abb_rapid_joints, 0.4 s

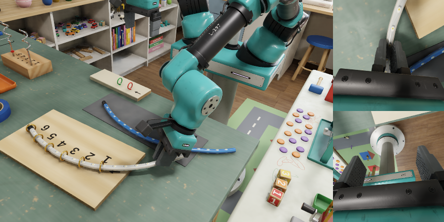R joints -22 23 120 -26 47 45, 510 -146 234, 0 0 -100, -7 -100 0, 94. L joints -7 59 76 -16 30 -21, 804 142 51, 29 -23 -93, -61 -79 0, 12. Camera 1208 369 530, -71 -40 -59, -54 84 7
T_ROB_R: MoveAbsJ [-21.6,23.3,119.9,-25.7,47.5,44.8], vmax, fine, tool0;
T_ROB_R: g_MoveTo 94.0;
T_ROB_L: MoveAbsJ [-7.1,58.8,76.1,-16.3,30.0,-20.6], vmax, fine, tool0;
T_ROB_L: g_MoveTo 11.9;

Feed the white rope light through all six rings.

T_ROB_L: MoveAbsJ [-7.3,60.8,71.9,-13.1,32.4,-25.9], vmax, fine, tool0;
T_ROB_L: g_MoveTo 0.0;
